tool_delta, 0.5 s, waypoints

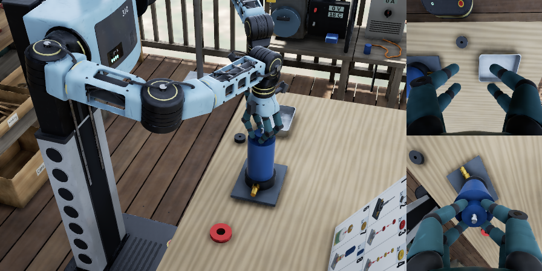R 125 830 1049, 0 100 0, 67 0 -74, 19, tips 19 -17 131, 19 18 131, -19 15 131, -19 -15 131. L 132 847 1276, 0 100 0, 35 0 94, 47, tips 19 31 131, 19 -31 131, -19 -31 131, -19 31 131. Base. Camera 1017, -2 62 78, 100 4 0

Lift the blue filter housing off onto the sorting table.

R500501426500500500485t500510497i500486495m500487495r500513495 L500500500500500500501t500500500i500500500m500500500r500500500 B500500500
